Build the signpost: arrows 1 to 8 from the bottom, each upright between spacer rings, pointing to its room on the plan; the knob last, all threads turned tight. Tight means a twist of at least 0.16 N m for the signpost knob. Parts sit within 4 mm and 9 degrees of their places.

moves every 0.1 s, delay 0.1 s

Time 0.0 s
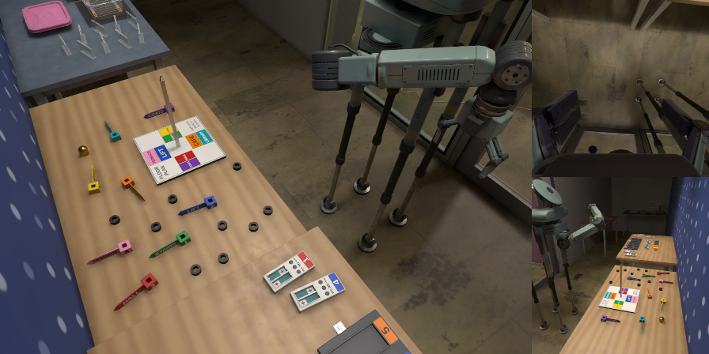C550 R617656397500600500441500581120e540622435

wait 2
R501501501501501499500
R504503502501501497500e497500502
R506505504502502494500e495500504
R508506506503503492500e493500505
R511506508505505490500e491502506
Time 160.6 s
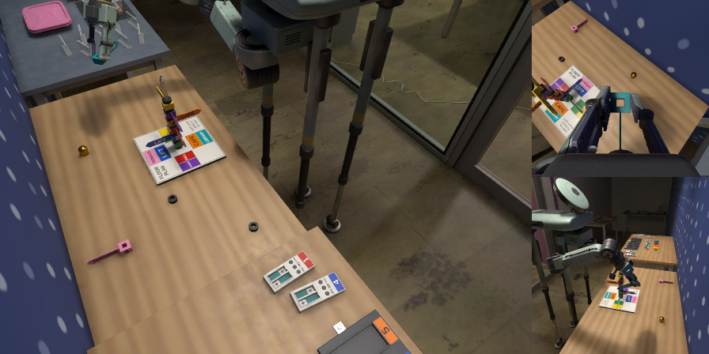C550 R366655515481582446405500532031e454642577

R504465504499512500500
R503472504500509500500
R502481502500507500500
R501489501500504500500
R500495501500502500500
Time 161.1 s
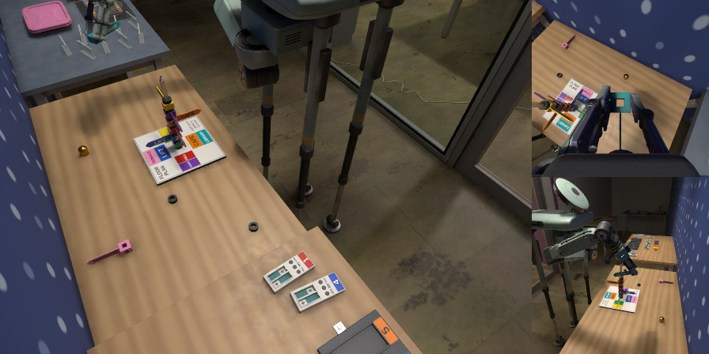C550 R368640516472582450413500549031e460632576

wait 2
R500500500
hold
B498504500
B494509500
B489516500
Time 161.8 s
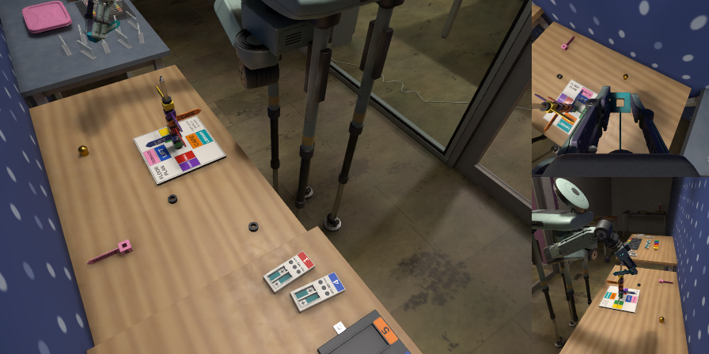C550 R368639516471582450413500550031e460631576

B485522500
B481528500
B478533500
B475537500
B473540500
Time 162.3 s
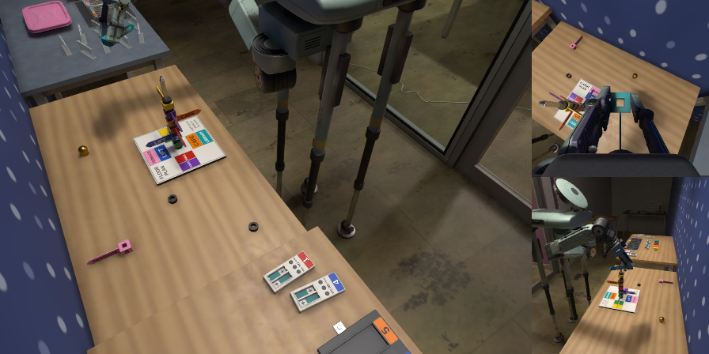C550 R383639509471582450413500550031e473631570

B471542501
B471544501
B471544500
B471543500
B472542500
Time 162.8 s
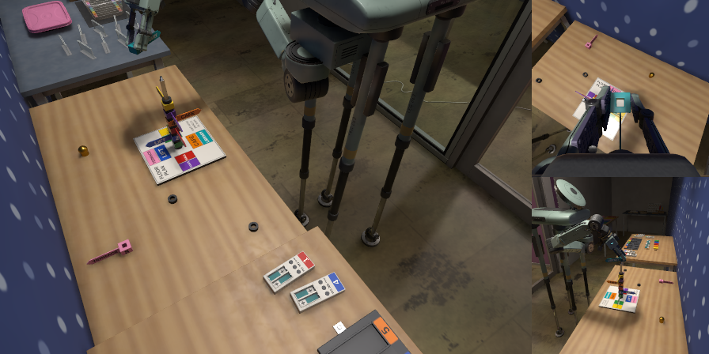C550 R407639498471582450413500550031e496631559

B475538501
B477534500
B480530500
B483525500
B488518500
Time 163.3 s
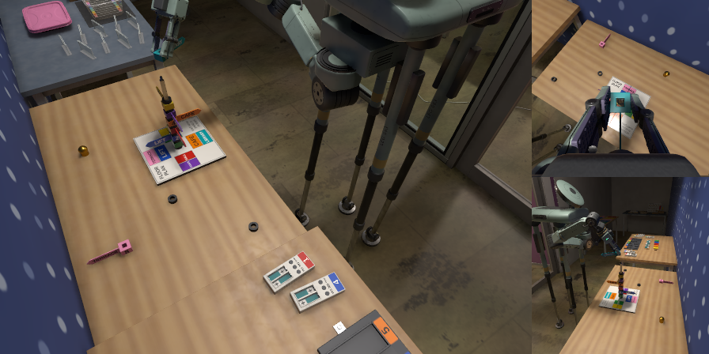C550 R428639488471582450413500550031e520631548

B492512500
hold
hold
hold
hold
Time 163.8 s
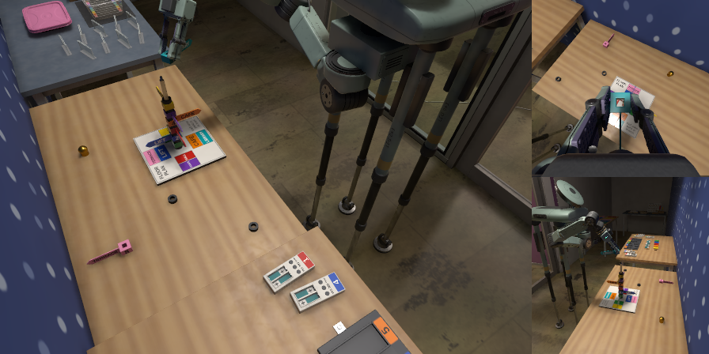C550 R431639486471582450413500550031e523631546

hold
R500498501500502500500
R500496503500504500500
R499494505500507500500
R498493506500511500500
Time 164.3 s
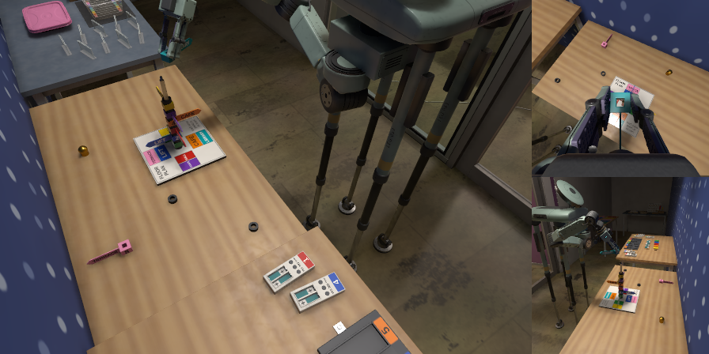C550 R431638487470582451415500553031e524630546

R494497505500516500500
R491502504500519500500e505497501
R487509502500520500500e502502502
R485514499500519500500e497506501
R485518497500516500500e494508501
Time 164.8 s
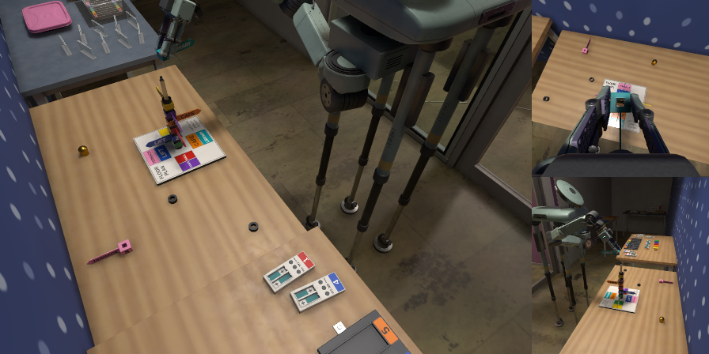C550 R427639489457582462434500575031e527628547

R487518496500513500500e494507500
R490515497500508500500
R493512497500505500500
R496507498
R498503499
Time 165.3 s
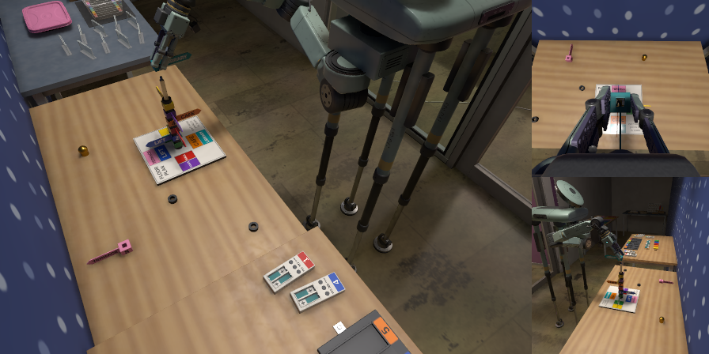C550 R421647487451582470448500586031e524631547

R499501500
hold
hold
R500500500
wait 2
R502502497500501500500
R504504494
R505508493
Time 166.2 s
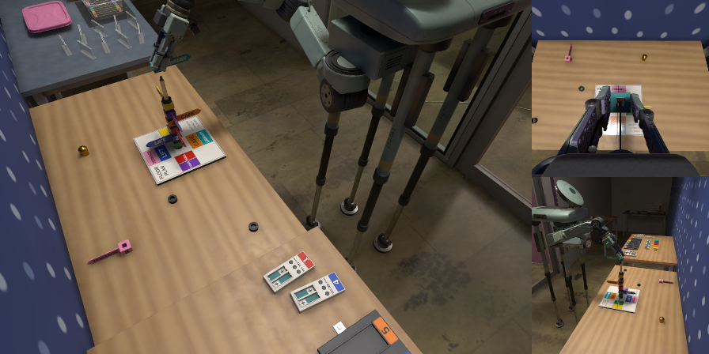C550 R421648487451582470449500586031e524631547

R504511495
R502513497e504503503
R500512499
R500511500
R500512500
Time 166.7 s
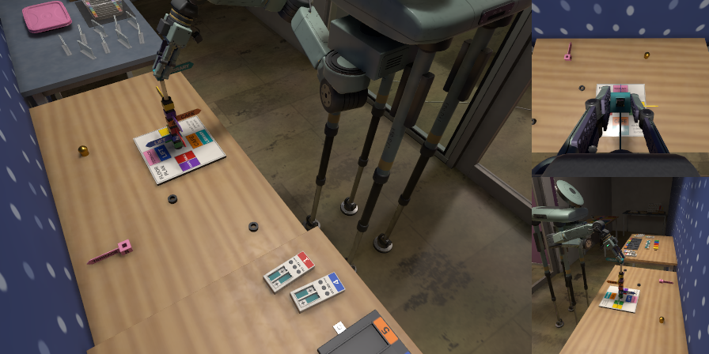C550 R422653485451582470449500586031e525633548

R500514500
R500517501
R500523501e503509504
R500529500e504510505
R500529500
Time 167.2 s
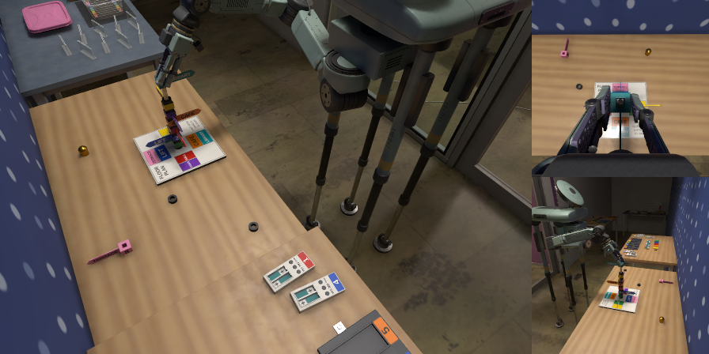C550 R422661485451582471449500586031e525637549

R501524500
R501516500
R500509500500500500517
hold
R500501500
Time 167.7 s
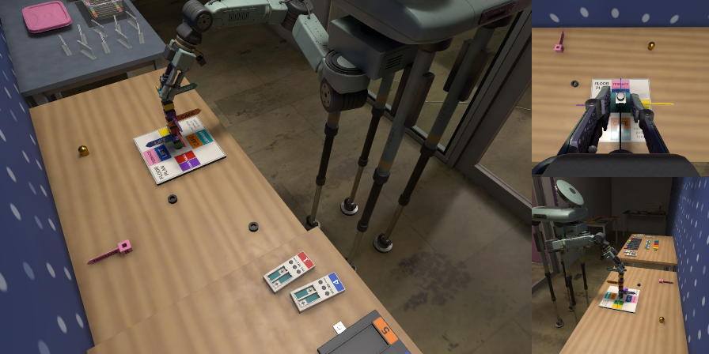C550 R422672485451582470449500586031e526642551

hold
hold
hold
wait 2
R504497502
R508494505
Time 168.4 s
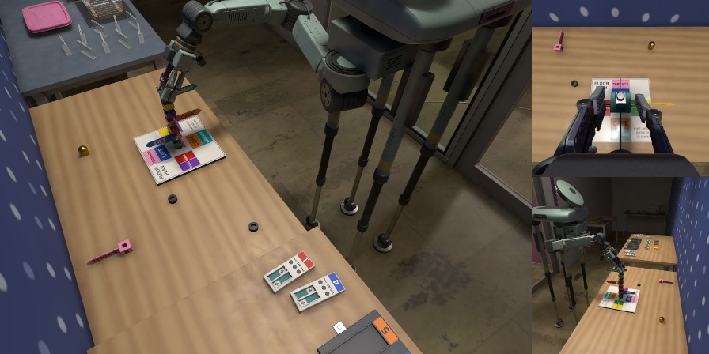C550 R422672485451582470449500586048e526642551

R515490509
R519487511500500500497e521494506
R521486510
R519487504501499500500
R518489491500497500500
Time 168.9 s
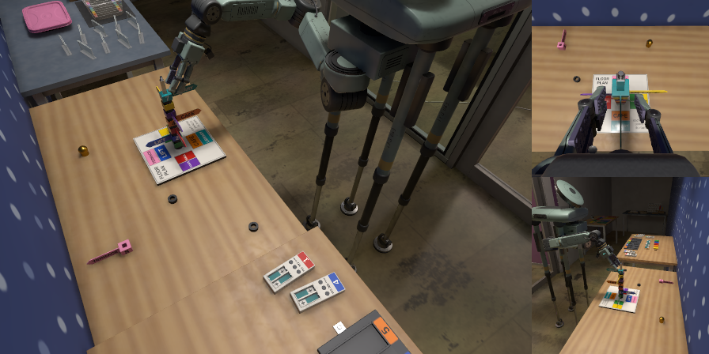C550 R431666489451582471449500586045e535640554

R519489478500496500500
R519494463500495500500e496490496
R517501452500495500500e488487492
R510512448500496499500e479489490
R503522449500497499500e472493488
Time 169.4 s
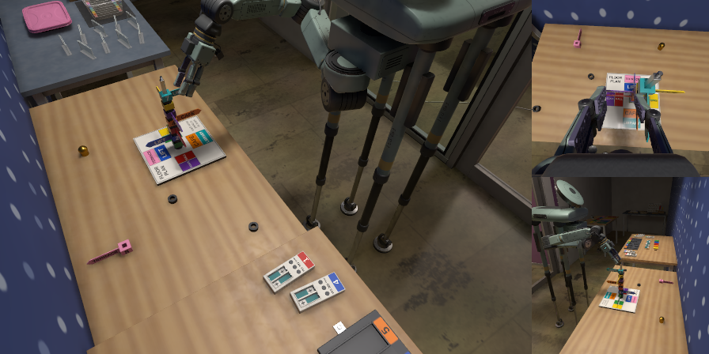C550 R439663476452582468444499583045e535636552

R496531455e470496487
R492537459e469499486
R489541462499501500500e467503485
R488543465500502501500e466505483
R487545468500503501500e466507482
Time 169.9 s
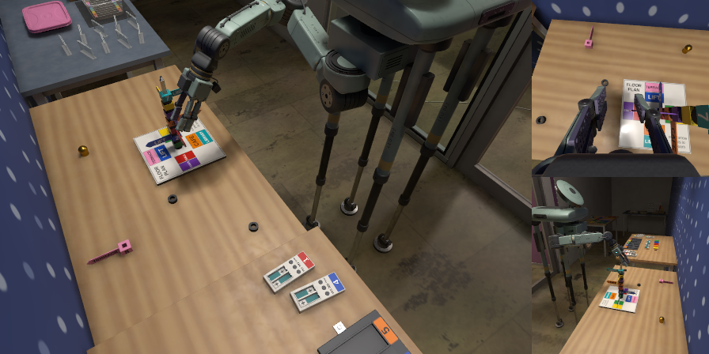C550 R437679453454582467442500581045e519634546

R487547469500503500500e465511481
R486548471499503500500e465515479
R487548471499503500500
R489548472500503501500
R490547472500503500500
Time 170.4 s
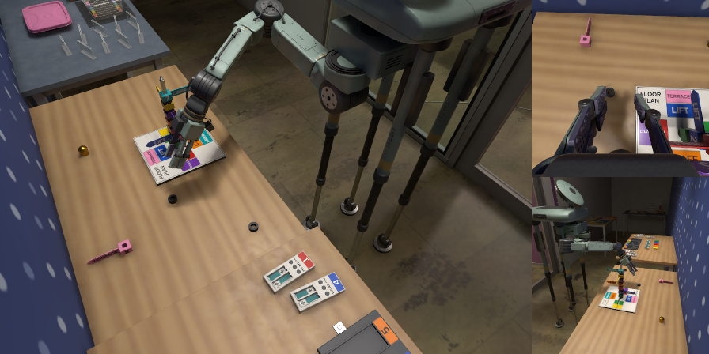C550 R430702437452582469446500584045e501640536

R492541478e476523480
R494534483500502500500
R495525490
R497517494
R497509498
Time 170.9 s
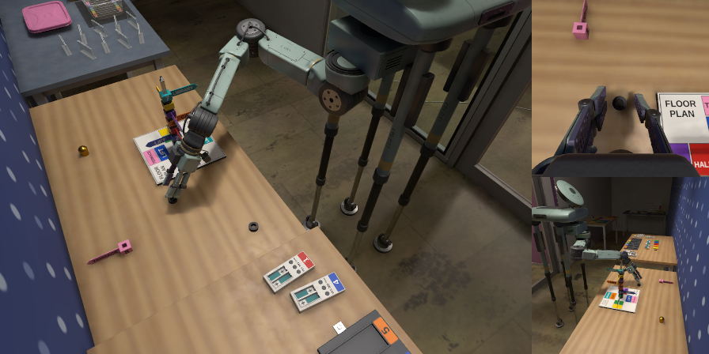C550 R426722426451582471449500586045e489652526

R499504499
R500502500
hold
hold
hold
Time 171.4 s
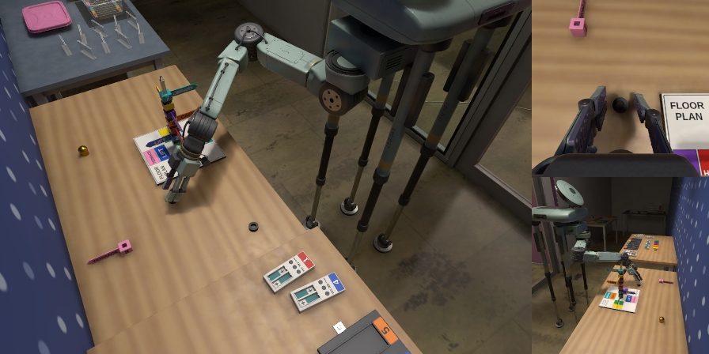C550 R426725426451582471449500586045e488654526

hold
R500503501
R501507501
R501513501
R501514500500500500476
R501511500e499505499
hold
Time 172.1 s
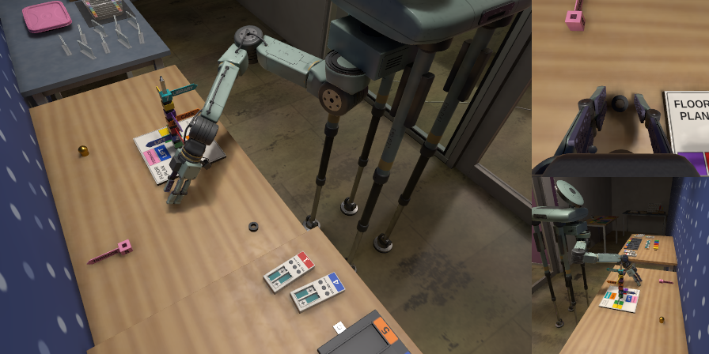C550 R426729426451582471449500586045e488657526

R500501501
hold
hold
hold
hold
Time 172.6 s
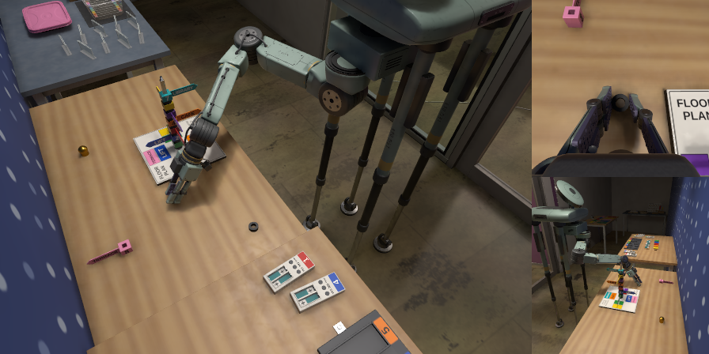C550 R426730426451582471449500586028e488657526

R500500500500500500490
hold
hold
R500495499
R500489500
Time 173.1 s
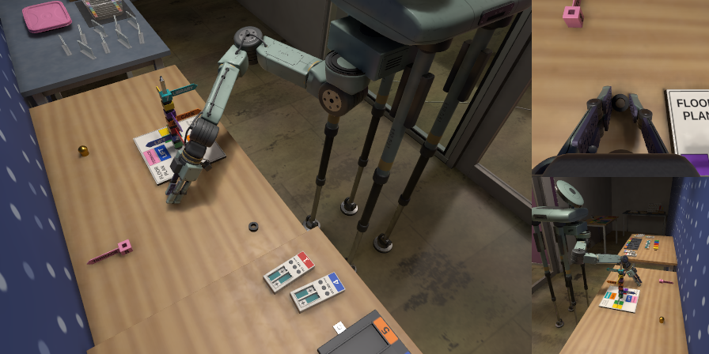C550 R426730426451582471449500586028e488657526

R500478501
R500468503e506477505
R500457509500501500500e510469506
R499450516500502500500e516467511
R499448521500502500500e521470515
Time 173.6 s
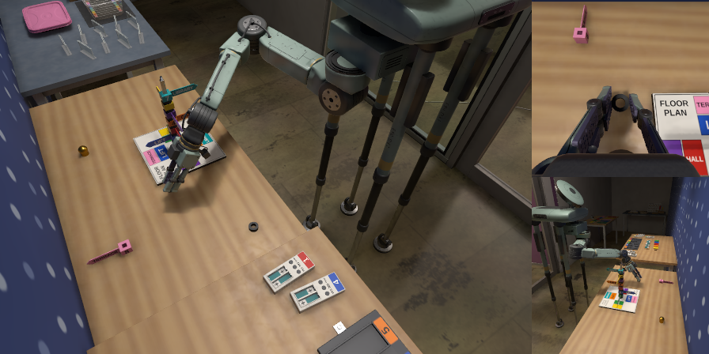C550 R426715429450582472450500587028e490649527

R499448523500502500500e523472515
R499448522500502500500e522474513
R499446521500503500500e521476511
R498446521500503500500
R498449522500504500500e514495509
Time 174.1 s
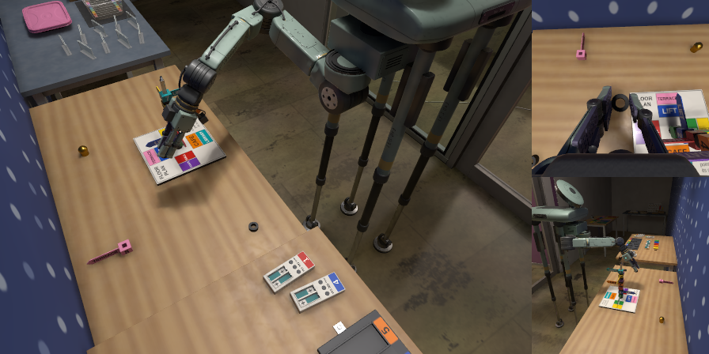C550 R426688440449582473453500589028e501634534

R497449525500506500500e513497509
R497450528500508500500e513493507
R496452532500509500500e511497507
R497455537500511500500e511498507
R496462542500513500500e515492507
